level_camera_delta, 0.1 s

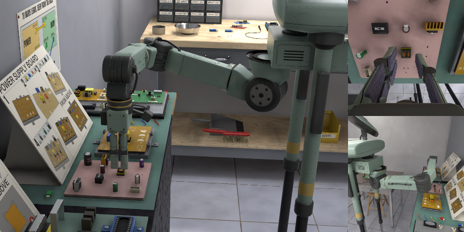R -129 614 1232, 0 100 0, 7 0 100, 34. Base. Camera 669, 1 37 93, 100 -2 0

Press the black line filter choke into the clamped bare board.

R499504500500500500500
